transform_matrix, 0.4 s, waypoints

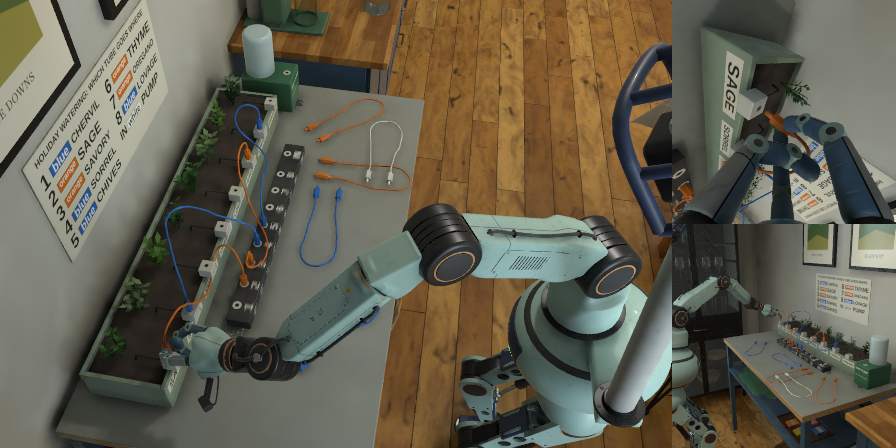R 750 259 981, 88 -16 -45, 42 -15 89, 16, tips 0 27 102, 10 2 144, -11 1 144. Base. Camera 342 780 2072, 11 -63 -77, -99 -17 1
matrix: 0.213 0.424 0.880 0.750 0.975 -0.153 -0.163 0.259 0.065 0.893 -0.446 0.981; gripper: 0.016; thumb: 0.000 0.027 0.102; index: 0.010 0.002 0.144; middle: -0.011 0.001 0.144
base: 0.000 0.000 0.000

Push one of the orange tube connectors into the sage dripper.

matrix: 0.214 0.429 0.878 0.750 0.976 -0.136 -0.171 0.260 0.046 0.893 -0.448 0.979; gripper: 0.001; index: -0.004 0.000 0.137; middle: 0.003 0.000 0.137
